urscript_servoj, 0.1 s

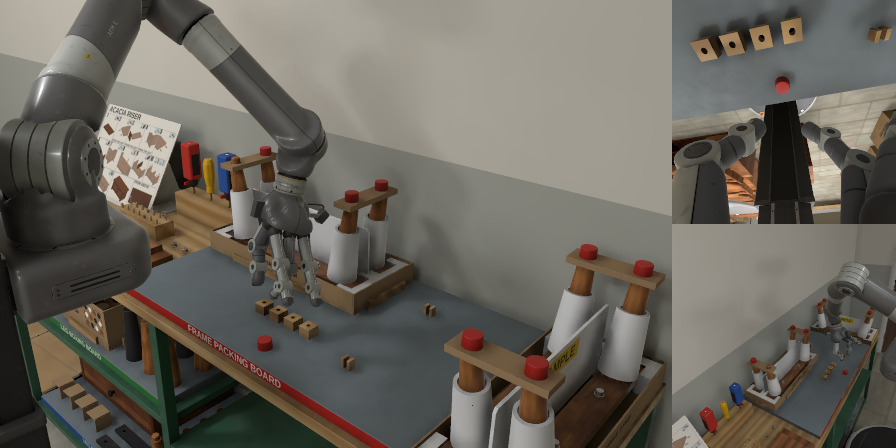R joints -46 51 -58 125 29 68 34, 400 -30 945, -33 -2 -94, -12 -99 6, 43, tips 0 -34 176, 30 123 159, 0 32 178, -30 123 159. Torso joints 857. Base. Camera -206 -923 1515, 60 70 -39, 75 -66 0
servoj([-0.8041, 0.8974, -1.0164, 2.1733, 0.5029, 1.1787, 0.5889])
rq_move(183)
set_thumb([0.000, -0.034, 0.176])
set_index([0.030, 0.123, 0.159])
set_middle([0.000, 0.032, 0.178])
set_ring([-0.030, 0.123, 0.159])
set_torso([0.857])
set_base([0.000, 0.000, 0.0000])

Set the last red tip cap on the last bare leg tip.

servoj([-0.7627, 0.9854, -0.9455, 2.1678, 0.6018, 1.1313, 0.5659])
set_index([0.030, 0.125, 0.156])
set_ring([-0.030, 0.125, 0.156])
set_base([0.000, 0.000, -0.0001])
